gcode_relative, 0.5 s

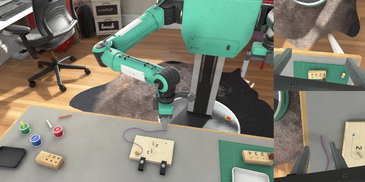R 595 -136 827, 0 -1 -100, 96 26 0, 40. L 430 181 995, 0 0 -100, 0 100 0, 110. Camera 1214 -19 1488, -73 -27 -63, -31 95 -4

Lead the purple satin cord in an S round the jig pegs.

T1 G91 G1 X5.3 Y1.0 Z-30.6 A0.7 B-0.1 C-0.5 S21.7
T2 G91 G1 X0.0 Y-0.1 Z0.0
